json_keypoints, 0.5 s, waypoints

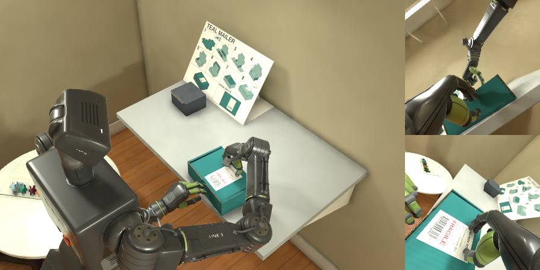R 547 3 888, 1 2 -100, 19 98 2, 42, tips 15 18 124, 23 75 125, 6 76 125, -10 40 66, -21 39 59. L 399 12 846, 88 -12 -47, -46 7 -88, 21, tips 15 -28 125, 24 -65 126, 6 -65 126, -10 -40 66, -22 -39 59. Base. Camera -168 -710 2047, 45 55 -70, 77 -64 -1
{"right": {"points": [545.8, 1.0, 1007.6, 540.9, -27.3, 887.0, 552.5, 33.5, 888.2], "thumb": [14.5, 18.4, 123.5], "index": [23.5, 75.1, 125.4], "middle": [6.1, 75.5, 125.2], "ring": [-9.9, 40.2, 66.1], "little": [-21.5, 39.2, 59.4]}, "left": {"points": [293.6, 26.0, 902.3, 389.2, 13.5, 827.9, 408.3, 10.4, 864.5], "thumb": [15.1, -28.5, 124.6], "index": [23.9, -64.8, 125.7], "middle": [6.4, -64.8, 125.5], "ring": [-10.1, -40.0, 65.8], "little": [-21.6, -38.7, 59.4]}, "base": [0.0, 0.0, 0.000]}

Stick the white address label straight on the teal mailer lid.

{"right": {"points": [528.8, 0.5, 1000.8, 523.4, -28.4, 880.5, 534.9, 32.3, 881.2], "thumb": [11.5, 18.4, 124.5], "index": [23.2, 75.5, 125.1], "middle": [6.1, 75.1, 125.8], "ring": [-10.3, 40.2, 66.2], "little": [-21.5, 38.9, 59.2]}, "left": {"points": [306.6, 21.8, 902.8, 401.4, 10.8, 827.3, 420.9, 8.2, 863.3], "thumb": [15.5, -28.2, 124.6], "index": [23.3, -65.4, 125.9], "middle": [6.4, -64.9, 125.5], "ring": [-10.1, -40.0, 65.5], "little": [-20.9, -38.7, 58.6]}, "base": [-0.1, 0.0, 0.000]}
